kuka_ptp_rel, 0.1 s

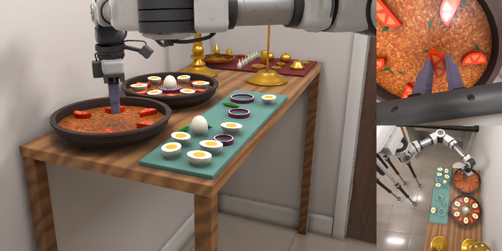R joints -52 91 96 90 -91 -84 -85, 795 68 79, 0 0 -100, -73 68 0, 21. Torso joints 674. Base. Camera 75 839 411, 52 -78 -35, -84 -54 -2

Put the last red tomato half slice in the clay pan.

PTP_REL {A1 0.96, A2 -0.51, A3 -0.26, A4 -4.83, A5 0.14, A6 -0.19, A7 0.18}
GRIP(20.4)
